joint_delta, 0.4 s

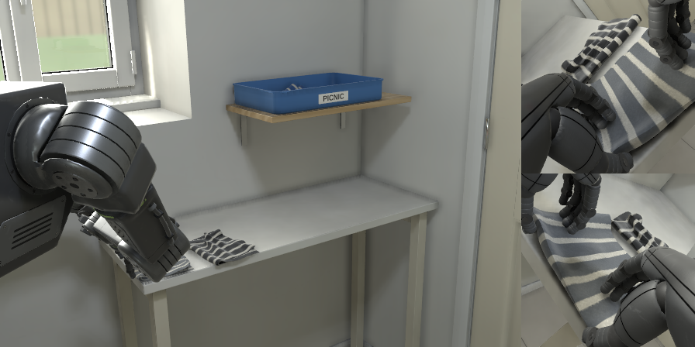R joints 40 -7 -66 59 -7 -68 82, 562 95 822, 11 8 -99, 97 -22 9, 38, tips 13 14 104, 18 65 105, 3 65 105, -10 65 102, -23 67 92. L joints 56 26 -74 42 110 -39 -57, 638 176 822, 1 -13 -99, -67 74 -10, 36, tips 13 -15 104, 18 -64 105, 4 -63 105, -11 -64 102, -23 -66 92. Torso joints 799. Base. Camera -459 -652 1420, 88 37 -29, 38 -93 -3

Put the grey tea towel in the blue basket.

R503498495490503507505501t500500500i500500500m500500500r500500500l500499500 L498493504485504499488501t500500500i499500500m500500500r500500500l500499500 B500500500
